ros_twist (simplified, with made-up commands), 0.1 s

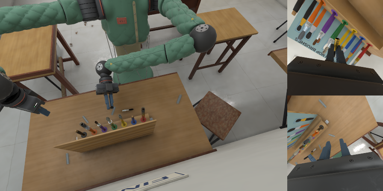R 741 -478 282, 0 0 -100, -48 -88 0, 29. L 730 -225 154, 95 -5 -31, -8 91 -40, 9. Base. Camera 1032 -122 807, -44 11 -89, 25 97 0

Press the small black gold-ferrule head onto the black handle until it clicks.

right_twist: {linear: {x: -0.001, y: -0.002, z: 0.003}, angular: {x: 0.00, y: 0.00, z: 0.00}}
right_gripper: {position: 0.029}
left_twist: {linear: {x: 0.043, y: -0.205, z: 0.039}, angular: {x: 0.46, y: -0.47, z: -0.35}}
left_gripper: {position: 0.000}
cmd_vel: {linear: {x: 0.000, y: 0.000}, angular: {z: 0.00}}
